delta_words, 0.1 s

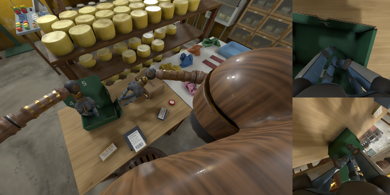R -165 701 434, -70 63 -35, -57 -78 -27, 0, tips 0 23 165, 32 5 190, 0 32 190, -32 4 189. L -414 777 336, 10 97 -24, -20 -22 -96, 0, tips 0 -25 161, 32 -5 189, -1 -30 188, -33 -3 190. Base. Camera 814, 0 84 55, 100 0 0

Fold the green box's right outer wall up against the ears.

R left 11 up 1 near 6 tipaway 0t500506495i499500500m499500500r500500500 L right 4 down 12 near 3 tipnear 1 tipright 2t500499499i500500500m499504498r495492501 B500500500
